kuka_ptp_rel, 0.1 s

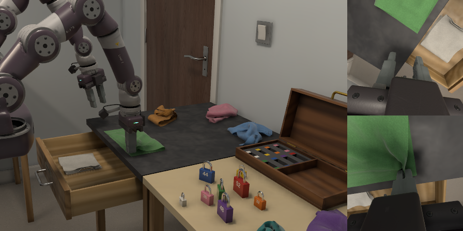R joints -9 44 1 112 0 23 9, 445 -130 839, 1 0 -100, 0 -100 0, 3. L joints -7 21 5 126 -6 16 -58, 424 151 930, 21 0 -98, -92 -34 -20, 35. Torso joints 672. Base. Camera -10 -1277 1363, 45 84 -31, 88 -47 2

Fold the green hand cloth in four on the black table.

R: PTP_REL {A1 0.32, A2 -0.48, A3 0.01, A4 0.42, A5 0.04, A6 0.10, A7 -0.34}
R: GRIP(26.6)
